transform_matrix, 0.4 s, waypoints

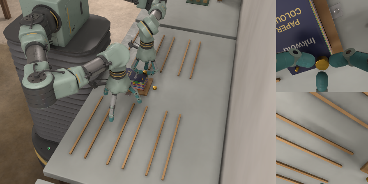R 400 -292 120, 0 1 -100, 1 100 1, 142, tips 0 -82 147, 71 41 147, -71 41 147. L 433 -21 71, 0 0 -100, -13 99 0, 24, tips 0 20 132, 17 -10 132, -17 -10 132. Base. Camera 690 -1065 968, -19 70 -69, 96 29 2
right matrix: -1.000 0.013 -0.002 0.400 0.013 1.000 0.006 -0.292 0.002 0.006 -1.000 0.120; gripper: 0.142; thumb: 0.000 -0.082 0.147; index: 0.071 0.041 0.147; middle: -0.071 0.041 0.147
left matrix: -0.992 -0.128 -0.004 0.433 -0.128 0.992 0.000 -0.021 0.004 0.000 -1.000 0.071; gripper: 0.024; thumb: 0.000 0.020 0.132; index: 0.017 -0.010 0.132; middle: -0.017 -0.010 0.132
base: 0.000 0.000 0.000

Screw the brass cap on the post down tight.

left matrix: -0.991 -0.135 -0.004 0.433 -0.135 0.991 0.000 -0.021 0.003 0.001 -1.000 0.070; gripper: 0.016; thumb: 0.000 0.015 0.132; index: 0.013 -0.008 0.132; middle: -0.013 -0.008 0.132
